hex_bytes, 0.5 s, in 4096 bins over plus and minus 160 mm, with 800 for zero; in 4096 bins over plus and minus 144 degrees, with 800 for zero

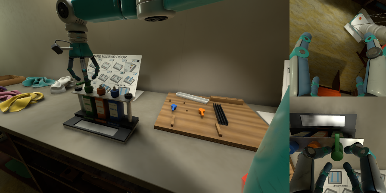R -237 109 454, 0 100 0, -44 0 90, 39, tips 0 -27 123, 26 0 123, 0 26 123, -26 0 123. L -403 -107 -118, 0 100 0, 70 0 71, 126, tips 0 73 123, 73 0 123, 0 -73 123, -73 0 123. Base. Head -46 23. Camera 1110, 0 39 92, 100 0 0

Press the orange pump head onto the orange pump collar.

7FD7FF7D4800800800AE5800800800800800800800800800800800800800800800800800800000800800800800800800800800800800800800800800800800800
